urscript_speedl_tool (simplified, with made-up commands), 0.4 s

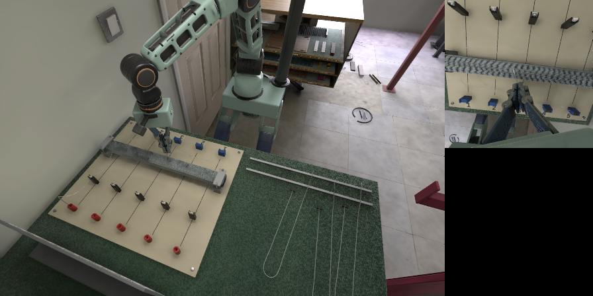R -199 563 456, 1 100 0, -100 1 -3, 0. Base. Camera 644, -2 78 62, 100 2 0

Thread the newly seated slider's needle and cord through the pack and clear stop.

speedl(in_tool([-0.139, 0.152, 0.015, -0.01, -0.01, 0.77]), a=5)
rq_move(255)
set_base([0.000, 0.000, 0.000])
